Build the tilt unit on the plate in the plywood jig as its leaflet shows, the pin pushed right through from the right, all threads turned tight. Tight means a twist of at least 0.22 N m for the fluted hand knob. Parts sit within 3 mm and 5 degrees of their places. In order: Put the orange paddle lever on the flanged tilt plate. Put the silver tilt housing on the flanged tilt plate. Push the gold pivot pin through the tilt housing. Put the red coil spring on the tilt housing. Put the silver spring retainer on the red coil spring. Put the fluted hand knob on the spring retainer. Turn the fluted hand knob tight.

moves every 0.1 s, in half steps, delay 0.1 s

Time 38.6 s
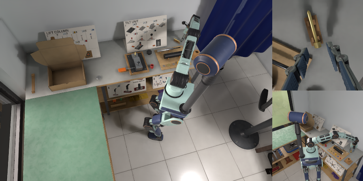C562 R641838580488599507555500583044e624739497

R500522500
hold
hold
hold
R500500500500502500464
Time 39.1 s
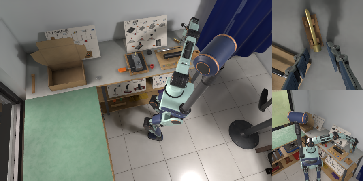C562 R641842581488599508555500583044e624740497

hold
hold
hold
hold
hold
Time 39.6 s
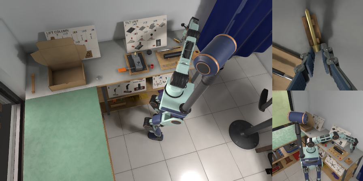C562 R641842581488599508556500583017e624740497

hold
hold
R500484500
R500464500
R500430500
R498406496500498500500
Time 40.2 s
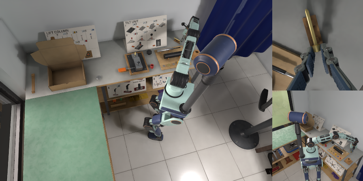C562 R641836581488599508556500583017e624736496

R486396488500496500500
R468406477499492498500
R443440459497484499500
R424472443497476499500
R414492436497474499500
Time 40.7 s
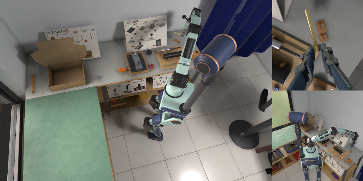C562 R632814574489599507548499588017e617715487

R414496435498474501500
R411500434498474501500
R413500433498474501500
R411498434498474501500
R414498435498474501500
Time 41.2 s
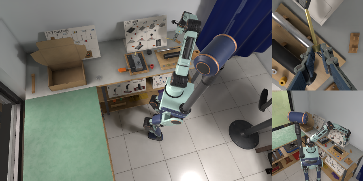C562 R609814555488599504525499597017e608699476

R414498435498474501500
R412498435498474501500
R413498433498474501500
R411500434498474501500
R412500435498474501500
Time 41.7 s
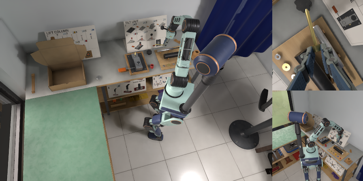C562 R585813537487599501501500600017e600691465

R414500436498474501500
R417502438499474503500
R420510439499476503500
R438534452499482503500
R460558472498488501500
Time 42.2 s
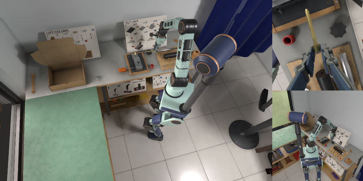C562 R563815520487599497478500597017e593688461

R481572486
R494570496
R500554500501500502500
R501538502
R500518500
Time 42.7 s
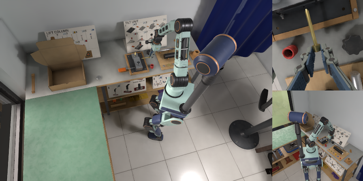C562 R559832517487599496474501597017e591695470

hold
hold
R502500499
hold
R499502498
R497506497
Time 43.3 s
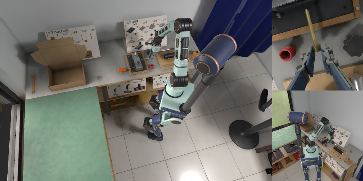C562 R559833517487599496474500597017e591695471

R494508496
R494508496
R494508496500498500500
R494508496
R491506495
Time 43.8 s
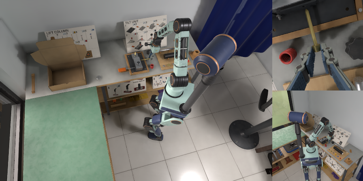C562 R558836516487599496473500596017e590696472

R491504495
R490502498
R490500498
R490498498
R488498497
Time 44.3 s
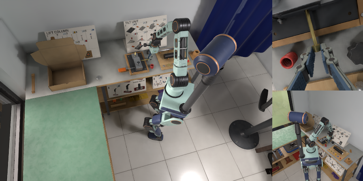C562 R555836515487599496473500596017e588696472

R488500497
R490500498
R490500498
R488500498
R488500498
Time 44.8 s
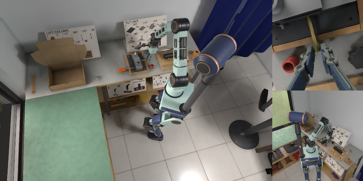C562 R552836514487599496473500596017e586696472

R490500498
R490500496
R490500496
R490500498
R490500498
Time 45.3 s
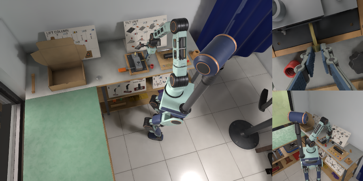C562 R549836514487599496473500596017e585696471

R488500498
R488500497
R490500498
R490500498
R490500498
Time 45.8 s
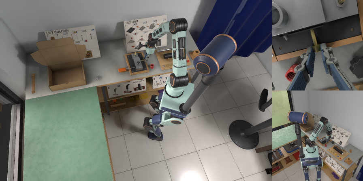C562 R546836513487599496473500596017e583696471

R488500497
R488500497
R488500498
R490500498
R490500498
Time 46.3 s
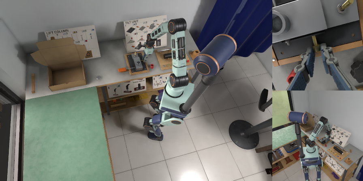C562 R543836512487599496473500596017e582697471

R490500496501500502500
R490500498
R490500498
R488500497
R488500497
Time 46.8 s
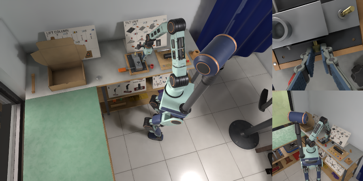C562 R541836511486599496473500596017e580697471

R490500498
R490500498
R488500498
R488500498
R490500498
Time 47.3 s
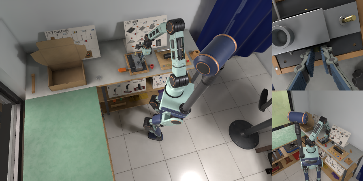C562 R538836511487599496473500596017e579697470

R490500498
hold
hold
R500500500500500500500
hold
hold
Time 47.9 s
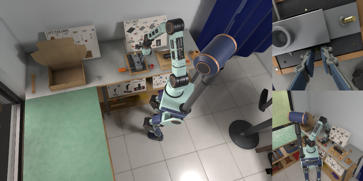C562 R538836511487599496473500596017e578697470

hold
R497500499500500500514
hold
hold
hold
hold
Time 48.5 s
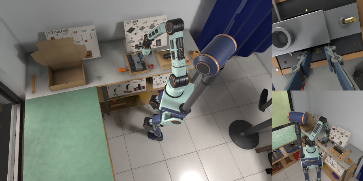C562 R538836510487599496473500596031e578697470

hold
R501494502
R501476502
R504450500
R510426498
R520416491499504498510
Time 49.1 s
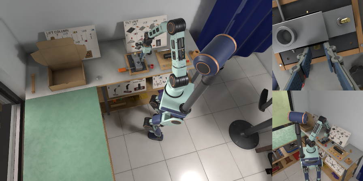C562 R539826511487599497473500596031e581692464

R544430475499512494500
R565456459500520489519
R579486451501524487500
R576516453503524486510
R565546459501520487500
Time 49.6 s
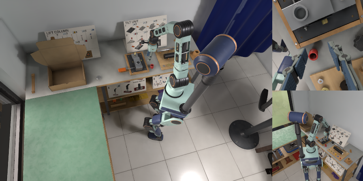C562 R556817500495600500491500600057e586682448

R545558472501514491500
R522554486499508494500
R507538495
hold
R500504500
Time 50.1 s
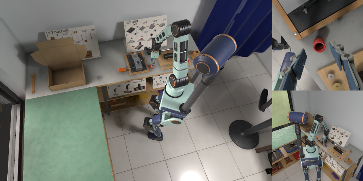C562 R562829497500600500498500600058e583685453

hold
hold
R502518504
R503534507
R502540506
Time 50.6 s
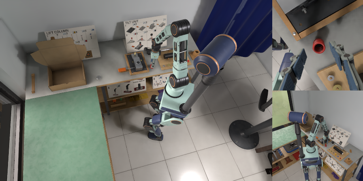C562 R562832497500600500498500600057e582687457

R502534504
R502520499
hold
R500500500
hold
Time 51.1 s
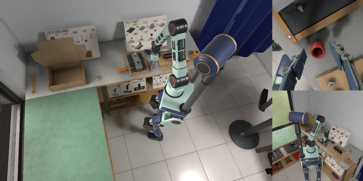C562 R562837498500600500498500600057e580689461

R500502500500500500462
hold
hold
hold
hold
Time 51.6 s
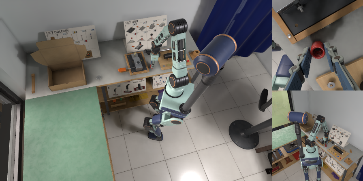C562 R562837498500600500498500600032e580690461

hold
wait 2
R500486500
R500470500
R500440500
R498418501
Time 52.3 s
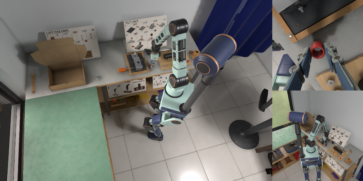C562 R562833498500600500498500600032e583686455

R486410508500504500500
R471420519500510500500
R448444535498516501500
R430474545498522501500
R418492552500526500500
